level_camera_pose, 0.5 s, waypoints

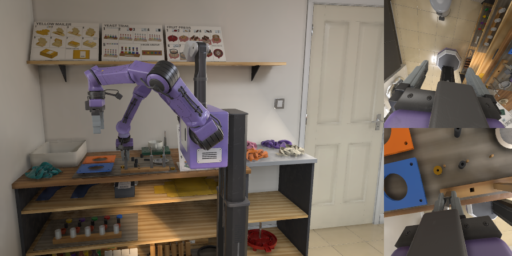R -393 471 1648, -6 94 33, 99 0 17, 18. L -386 209 1176, 0 100 0, -17 0 99, 94. Base. Camera 1417, 0 17 98, 100 0 0
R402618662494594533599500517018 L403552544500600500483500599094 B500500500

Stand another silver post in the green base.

R407606673494594533599500517000 L404552544
